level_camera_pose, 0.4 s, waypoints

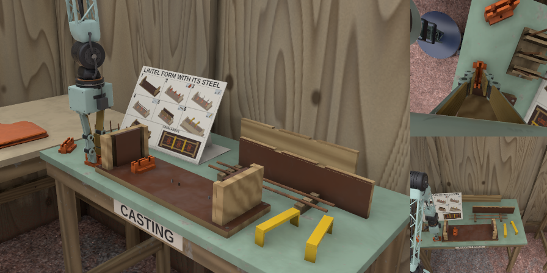R -358 574 1359, 0 100 0, 56 0 83, 18. Base. Camera 1462, 1 35 94, 100 -2 0
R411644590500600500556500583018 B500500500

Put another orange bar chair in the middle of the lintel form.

R414612588500600500524500597010
